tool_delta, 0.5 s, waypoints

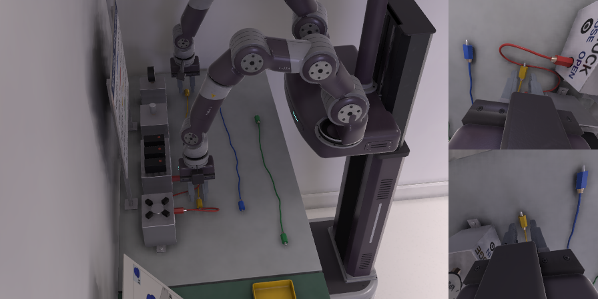R -141 1219 1593, 0 99 10, 99 -1 10, 30. L -84 1217 1093, 2 99 -11, -99 1 -13, 27. Base. Camera 1254, -1 69 72, 100 1 0

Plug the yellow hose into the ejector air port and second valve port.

R498500519501500500501 L498500518500500500500 B501500499
